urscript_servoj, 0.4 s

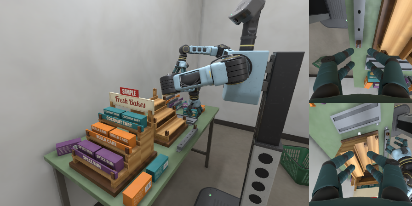R joints 117 56 -108 99 113 -80 -124, 495 -220 340, 6 24 -97, -96 27 0, 28, tips 19 -22 131, 19 22 131, -19 22 131, -19 -22 131. L joints 74 8 -102 104 68 -68 -79, 311 -105 111, -1 -23 -97, 100 2 -1, 29, tips 19 23 131, 19 -22 131, -19 -22 131, -19 22 131. Torso joints 763. Base. Camera 6 907 532, 51 -80 -31, -85 -53 0
servoj([2.0348, 0.9783, -1.8872, 1.7278, 1.9706, -1.4010, -2.1661]) # right
rq_move(190) # right
set_thumb([0.019, -0.022, 0.131]) # right
set_index([0.019, 0.022, 0.131]) # right
set_middle([-0.019, 0.022, 0.131]) # right
set_ring([-0.019, -0.022, 0.131]) # right
servoj([1.2836, 0.1409, -1.7751, 1.8182, 1.1953, -1.1783, -1.3802]) # left
rq_move(189) # left
set_thumb([0.019, 0.023, 0.131]) # left
set_index([0.019, -0.022, 0.131]) # left
set_middle([-0.019, -0.022, 0.131]) # left
set_ring([-0.019, 0.022, 0.131]) # left
set_torso([0.763])
set_base([0.000, 0.000, 0.0000])

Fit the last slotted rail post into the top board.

servoj([2.1787, 1.1897, -1.8198, 1.8373, 1.9970, -1.6076, -2.0865]) # right
set_index([0.019, 0.023, 0.131]) # right
servoj([1.2115, 0.0168, -1.8213, 1.6739, 1.1368, -1.1290, -1.3973]) # left
set_ring([-0.019, 0.023, 0.131]) # left
set_base([0.000, 0.000, -0.0001])
